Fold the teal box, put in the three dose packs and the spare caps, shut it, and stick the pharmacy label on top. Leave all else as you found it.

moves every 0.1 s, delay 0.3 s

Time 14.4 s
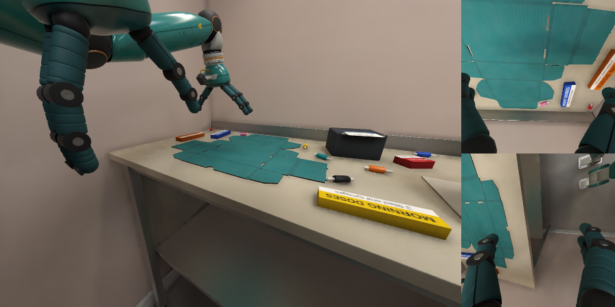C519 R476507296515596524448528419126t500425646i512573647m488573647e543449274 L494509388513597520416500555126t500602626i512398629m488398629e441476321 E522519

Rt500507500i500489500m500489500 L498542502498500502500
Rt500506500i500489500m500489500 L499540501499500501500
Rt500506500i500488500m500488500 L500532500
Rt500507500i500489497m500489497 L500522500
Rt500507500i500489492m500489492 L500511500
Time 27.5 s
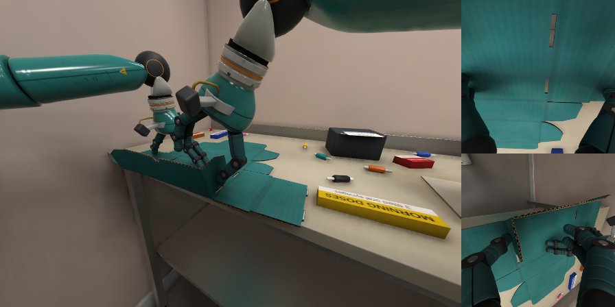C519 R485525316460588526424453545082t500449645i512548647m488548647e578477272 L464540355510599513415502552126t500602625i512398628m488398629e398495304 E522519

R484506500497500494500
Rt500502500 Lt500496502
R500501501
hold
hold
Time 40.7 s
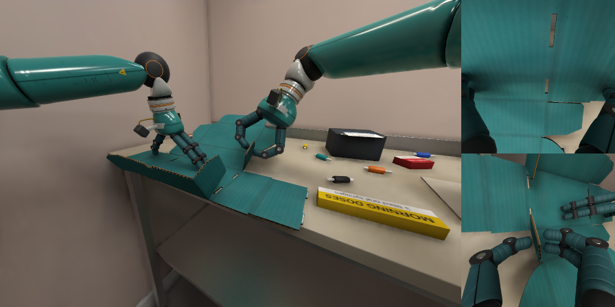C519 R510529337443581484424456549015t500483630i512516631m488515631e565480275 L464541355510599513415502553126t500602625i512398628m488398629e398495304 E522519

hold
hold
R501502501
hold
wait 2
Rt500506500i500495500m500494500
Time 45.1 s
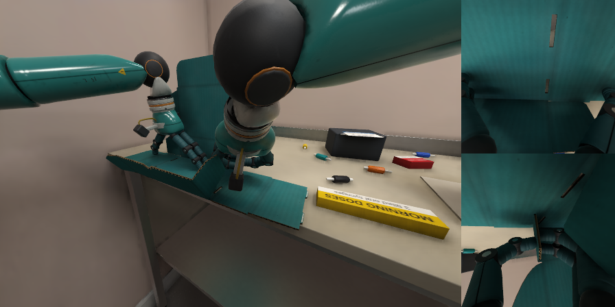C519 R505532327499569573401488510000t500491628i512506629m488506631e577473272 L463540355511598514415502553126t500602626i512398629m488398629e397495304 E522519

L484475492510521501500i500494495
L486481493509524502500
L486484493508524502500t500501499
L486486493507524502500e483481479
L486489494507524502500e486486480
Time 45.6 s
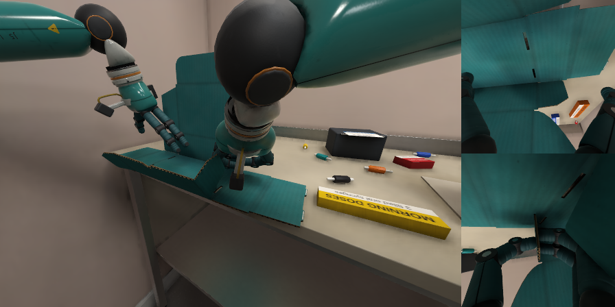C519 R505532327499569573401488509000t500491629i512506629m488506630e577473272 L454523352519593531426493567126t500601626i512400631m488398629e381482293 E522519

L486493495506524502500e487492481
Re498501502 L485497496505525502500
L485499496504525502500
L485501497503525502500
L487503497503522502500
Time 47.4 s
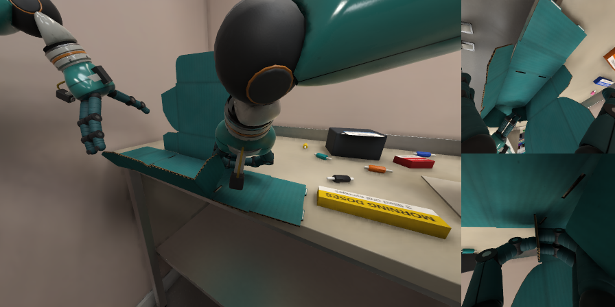C519 R505532327499569573401488509000t500491629i512506629m488506630e577472272 L440516346538589525502472596126t500602626i512399629m488398629e368477277 E522519

L511504512493507498500
L512505509492510497500
L511507504491514497500
L511509499490516497500i500499499
L512509496490516496500
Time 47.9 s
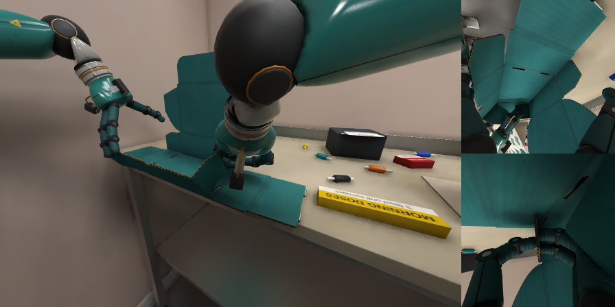C519 R505532327499569573401488509000t500491629i512506629m488506630e577472272 L446521351548587510514481597126t500602626i512399629m488398629e374482285 E522519

L514510494490516495500i500498499
L515510491490514495500
L516510490491512495500i500499499
L510506493495507496500
Li500502502
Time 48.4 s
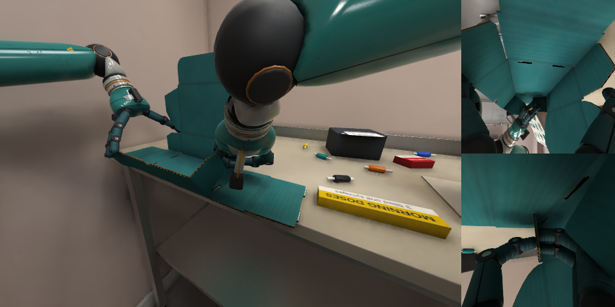C519 R505532327499569573401489509000t500490629i512506629m488506630e577472272 L452525349552583482539495592126t500602625i512398628m488398629e385490296 E522519

Li500502501
L503502498
Lm500505503
Lm500513508
L502501499500501501500i500499499m500513508
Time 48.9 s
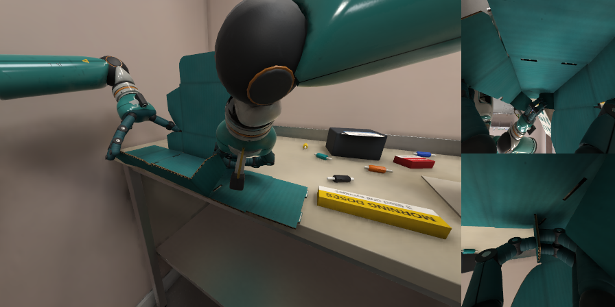C519 R505532327499569573401488510000t500490629i512506629m488506630e577472272 L456527347554578470548500588126t500602625i512397628m488398629e390493299 E522519

Lt500499501i500501501m500499499
L502501500500501501500t500495504i500504503m500499500
hold
L502501499499502501500m500502502
Li500503502
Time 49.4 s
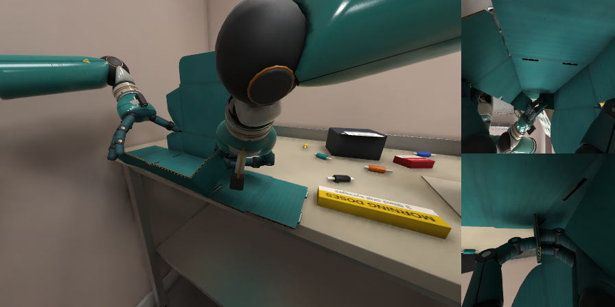C519 R505532327499569572401488510000t500490629i512506629m488506630e577472272 L456527347554578470548501588126t500602625i512399630m488405633e390493299 E522519

L502501499499501501500i500502502
L502501500i500501501
hold
L501501499
L501501499
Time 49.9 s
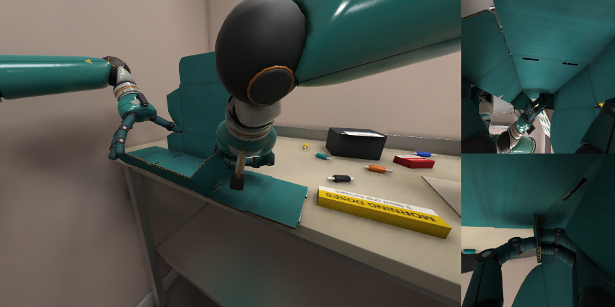C519 R505532327499569572401488510000t500490629i512506629m488506630e577472272 L456527347553578468548503588126t500601626i512401631m488405634e391493300 E522519

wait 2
R498503503500504500500
R496503504500509500500
R496503504500511499500
R496503504501510499500
hold
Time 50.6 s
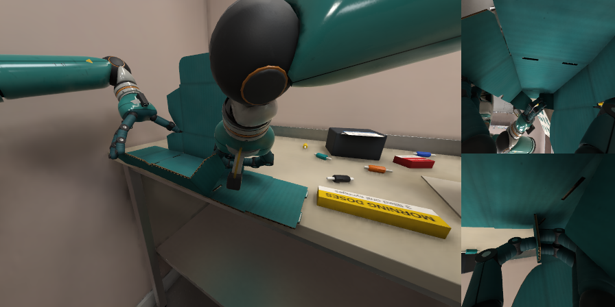C519 R505532327502569572402488514000t500490629i512506629m488506630e576472273 L456527347553578468548503588126t500601626i512401631m488405634e391493300 E522519

hold
Lt500498502
R500503503500500499500
L501501499
R499502502498500500500t500508497i500493496 L500500498t500499501i500501500
R499501501497500502500 L499500497t500500499i500499499m500499499
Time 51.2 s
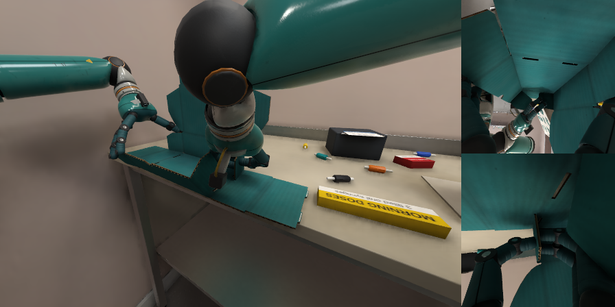C519 R504532328510568572404488525000t500490629i512506629m488506630e570474274 L456527347553578468548503588126t500600627i512401631m488405634e391493300 E522519

R498501501497500502500 L499499496t500501499i500497498m500497498
R498500500496500502500 L498498496500501501500
R498500499496499502500 L497498497m500498499
R498500499497499502500 L498499497
R498501499498500501500
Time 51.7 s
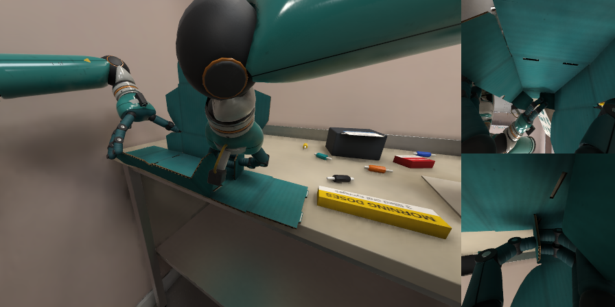C519 R504532327509571570404487526000t500490629i512506629m488505630e570474274 L456526346553578468548503588126t500601626i512400630m488404633e390492299 E522519

L499500499
hold
hold
L504500499500496500500
L508501498500491500500
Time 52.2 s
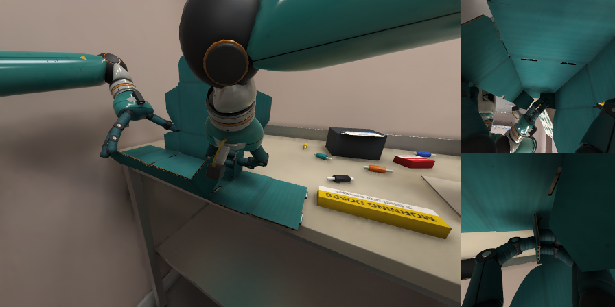C519 R503532327508574567405486527000t500490629i512506630m488505630e571474274 L455526345553579468548504587126t500602625i512398629m488402632e389492298 E522519

L510501497500489500500
L511502498500489500500
L511503499500490500500i500501501
L510504500500491500500
R499501501t500509496i500492495m500492495 L510504501500493500500
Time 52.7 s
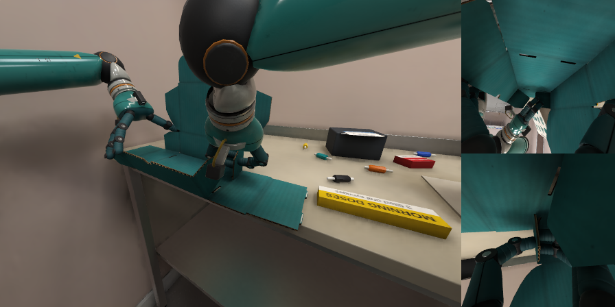C519 R503532327508574567405486527000t500490629i512506630m488505630e571474274 L457526344555579472540504591126t500602625i512398629m488402632e386492296 E522519

L509504501501494500500i500502502m500502502
L509504501501494500500m500503502
L507503501501496500500t500500499i500502502
L505503501m500503502
Li500502501
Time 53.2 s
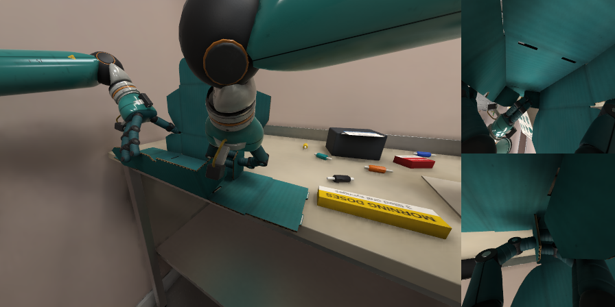C519 R503532326508574567405486527000t500490629i512506630m488505630e571474274 L462527345560578483522504597126t500602625i512397628m488400631e384493294 E522519

Lm500502502
L502501499500501501500t500502498
Lt500503498i500499499
Li500498499
Lt500503498m500503502
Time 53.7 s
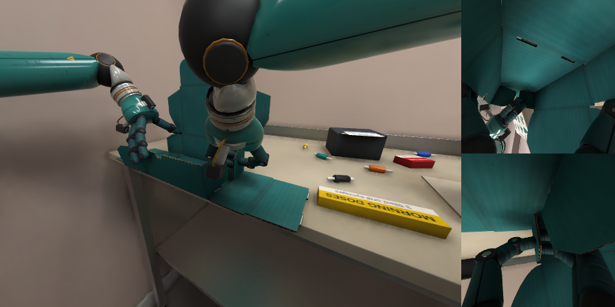C519 R503532326508574567405486527000t500490629i512506630m488506630e571474274 L463528346561578486517504598126t500600626i512400630m488402632e384493294 E522519

R498502501 L499502500500505500500
R499503501 L497503502500510500500t500502498
L496503503501512500500m500501501
R499504501 L496504503500512501500m500499499
R498505502 L496504503500512501500m500498499
L496505503500512501500
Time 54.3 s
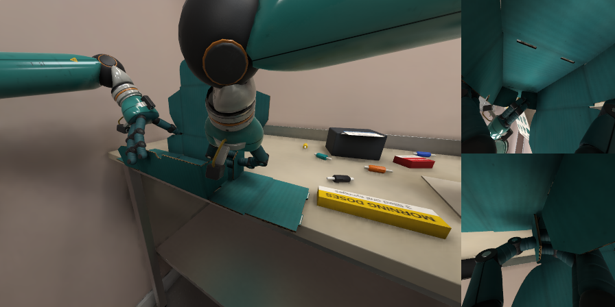C519 R503532326508574567405486527000t500490629i512506630m488506630e571474274 L462528346560578483523504597126t500602625i512398629m488404634e386493295 E522519

R499505502 Lm500499499
L500503500499504501500
Ri500491494m500493496 L501503500
hold
Rt500507497i500493495m500494497
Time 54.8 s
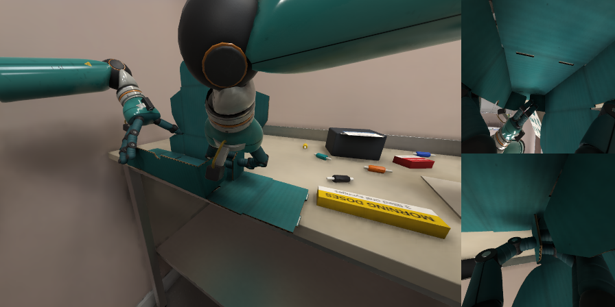C519 R503532327508574567405486527000t500490629i512506630m488506630e571474274 L460529348556579475539502592126t500602626i512398629m488402633e390494299 E522519

R499504502t500502499i500498499m500498499 L502504500t500502497i500501500
Rt500499500i500501500m500501500 L502505500
Rt500498500i500502500m500502500 L502505500t500502497
R500502502t500497500i500503500m500504500 L501506500t500503496
R501498501t500496500i500504500m500505500 L501506499t500504496
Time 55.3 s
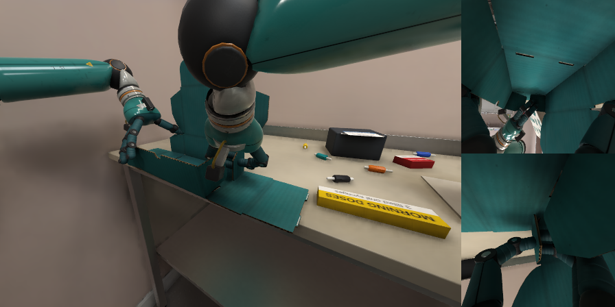C519 R503532326508574567405486527000t500489629i512507630m488506630e571474274 L460529348556579474540502592126t500601626i512398629m488403632e390494299 E522519

Rt500488500i500513500m500514500
R500498501t500482500i500519500m500519500 Lt500505495i500498499
R500497501t500486500i500517500m500517500 Lt500505495
R500488498m500511500 Li500498499
R500480496 Lt500505495
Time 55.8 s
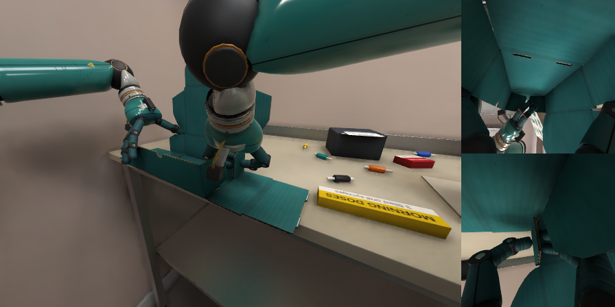C519 R503533327507574566405486526018t500480629i512516630m488516631e571474274 L460529348555579475540501592126t500600626i512400630m488403632e391494299 E522519

R500475493499500502500e505483499 Li500501501
R502476488497501504500t500500501 Lt500505494i500502501
R508482477494502508500 Lt500506494i500503502
R513488465490502513500
R516492460488503516500 Li500501501
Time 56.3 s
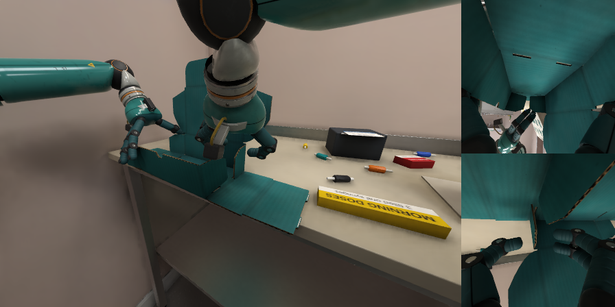C519 R503525325507575566405485526043t500469629i512529630m488530631e572469274 L460530348555579474540501591126t500601626i512396627m488403632e391494299 E522519

R517495460488503517500t500500499
R518501461486503516500
R519510465484503515500
R520522472482503513500 Lt500506494
R519530479483502509500e527519476
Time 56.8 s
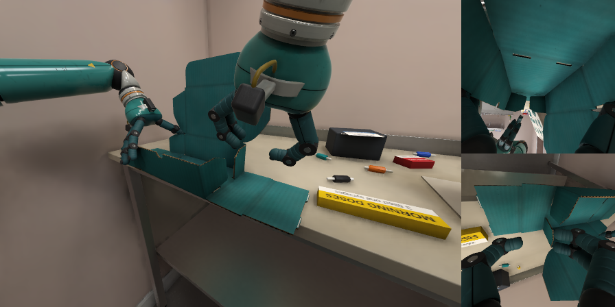C519 R510518304488585551413466535043t500469630i512530630m488530631e590470267 L460530348555579474540501591126t500602626i512398629m488403632e391494299 E522519

R511521489489500505500e515510486
R503507497
Lt500505494
hold
hold
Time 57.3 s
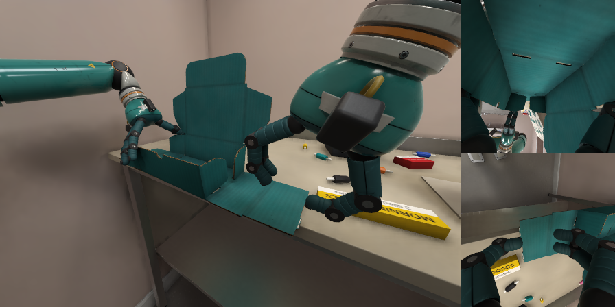C519 R518528292474592529420463547043t500469629i512530630m488530631e605478255 L460530348555579474540501591126t500602625i512398629m488403632e391494299 E522519

hold
hold
R500500500
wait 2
L500506500
L501507502
L501507501
hold
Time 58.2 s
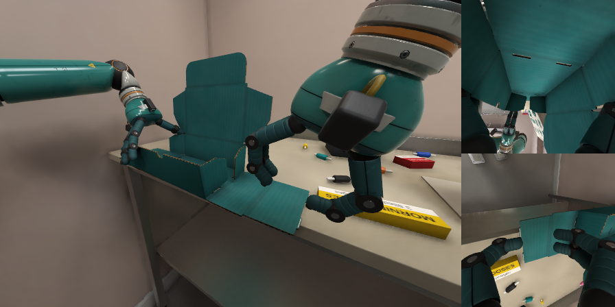C519 R518528292474592529420463547043t500469629i512530630m488530631e605479255 L460530348555579474541501591126t500602625i512398629m488403632e391494299 E522519

Li500502502
hold
R500502500 Lt500503497i500501501m500498498
R499513499500501500500 Lt500497503i500504503m500501501
R498525499 Lt500496503
R498531498500501500500 L499507498t500496503
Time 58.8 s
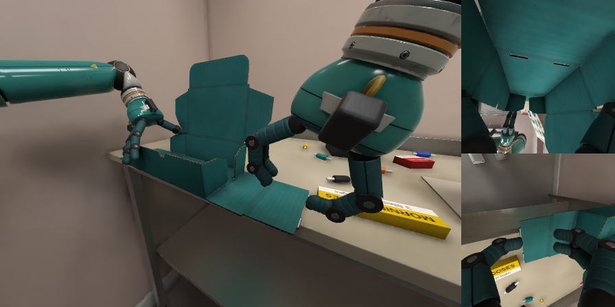C519 R518528292474592529420463547043t500469629i512530630m488530631e605479255 L461530349555579474541501591126t500602625i512398629m488403632e392494300 E522519

R499530498500501500500 Li500501501
R497522500500501500500
R495514503
R490506507
R486502510i500502502
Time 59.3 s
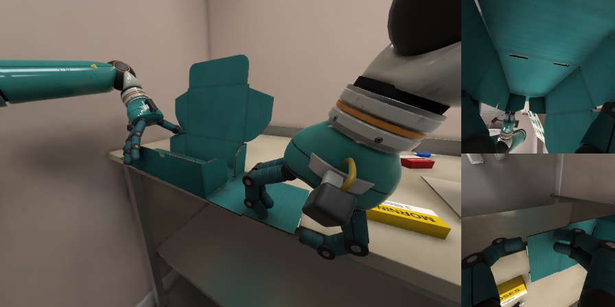C519 R517541291474592529421463549043t500469629i512530630m488530631e604487254 L461530349555580475541501591126t500600626i512399630m488403633e391494300 E522519

R488497509i500503504
R493491506i500504504m500501501 L499506498
R496487504
R495486504i500501500
R491486508500500498500i500499500
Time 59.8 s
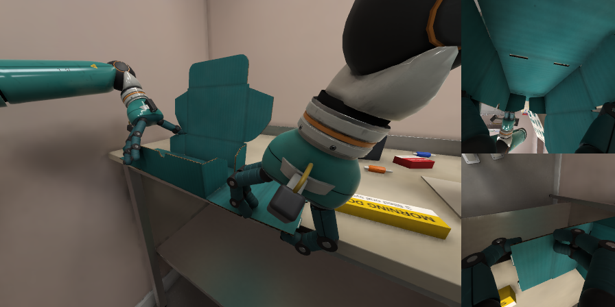C519 R512542294474592529421463549043t500469629i512530630m488530630e600489257 L461530349555579475541501591126t500600626i512399630m488403633e392494300 E522519

R486485513501500498500i500499499 Lt500497503
R485484516503500500500
R487483516504500502500
R490480515504499504500t500501501
R490477515504499505500
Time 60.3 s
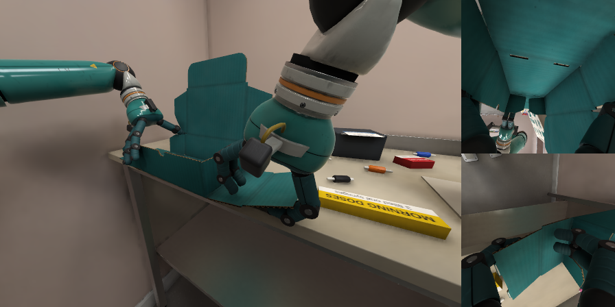C519 R507534299476592530421463549044t500469629i512530631m488530631e595484262 L461530349555579475540501591126t500601626i512399630m488403633e391494300 E522519

R490478515504499505500t500504500
R488478515
R486481516500500500500t500503499e485484510
R484484518499500498500 Lt500495504
R482487519499500498500
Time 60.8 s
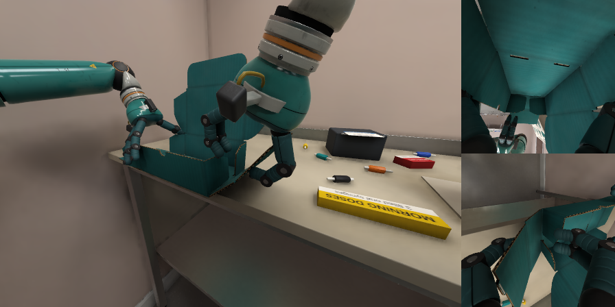C519 R502524306470588536423455545045t500468630i512530631m488530631e592480265 L460530349555579475540501592126t500601626i512399630m488403633e391494299 E522519

R482489519
R483490519502499504500
R484494519505499507500
R487502515505499507500
R490510512
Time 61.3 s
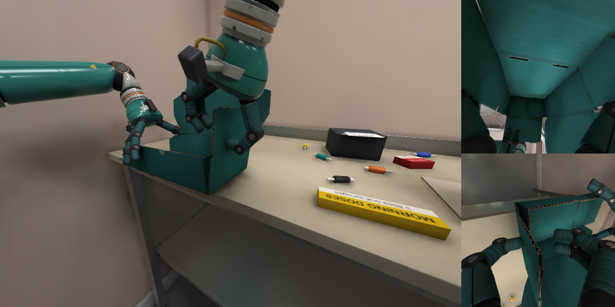C519 R493515316471589535422457546043t500469630i512530631m488530631e581474271 L460530349555579475540501592126t500601626i512399630m488403633e391494299 E522519

R492518510499500498500
R495517507496501493500
R507500499499501497500
R521480491505499504500t500500502
R534474483508498508500t500499501
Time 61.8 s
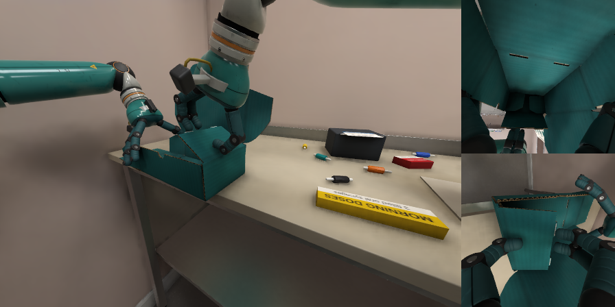C519 R487518322467587537424452544043t500470628i512531631m488530631e576477272 L461530349555579475541501591126t500600626i512399630m488403633e391494300 E522519

R540479477507498508500t500498500
R544487475506498507500e556503467
R546494474506499505500t500499500 Li500500501
R547502473505499504500
R544511474505499504500 Li500502501
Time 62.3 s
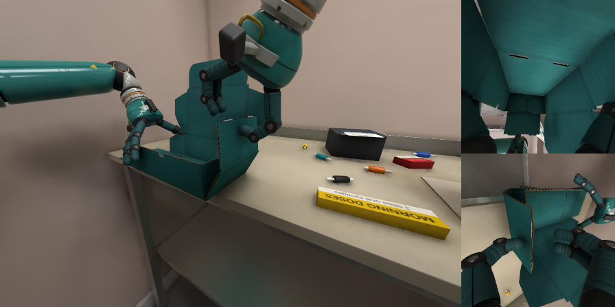C519 R502509315459580544427442537043t500470629i512530630m488530631e591476265 L461530349555579475541501591126t500600626i512399630m488403633e391494300 E522519

R529527483504498503500 Lt500497503
R511540494503498503500
R495541505502499503500
R485533511502500502500 Lt500495504i500499499
R477517516501500501500 Li500498499
